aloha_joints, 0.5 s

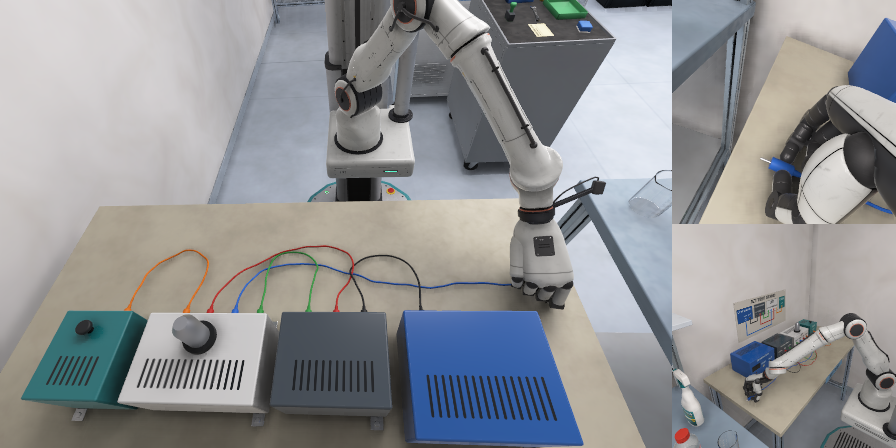R joints -39 28 99 -52 25 83, 630 430 847, 3 28 -96, 99 -10 0, 1, tips 24 50 154, 26 81 156, 9 61 95, -14 58 85, -30 57 77. Torso joints 427. Base. Camera 955 -2 1564, -58 -7 -81, -3 100 -6
[-0.684, 0.493, 1.729, -0.914, 0.434, 1.450, 0.00, 0.024, 0.050, 0.154, 0.026, 0.081, 0.156, 0.009, 0.061, 0.095, -0.014, 0.058, 0.085, -0.030, 0.057, 0.077, 0.427, 0.000, 0.000, 0.000]

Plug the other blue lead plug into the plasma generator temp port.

[-0.644, 0.456, 1.816, -0.975, 0.239, 1.679, 0.00, 0.025, 0.053, 0.153, 0.026, 0.080, 0.155, 0.009, 0.062, 0.094, -0.015, 0.060, 0.084, -0.030, 0.057, 0.077, 0.427, 0.000, 0.000, 0.000]
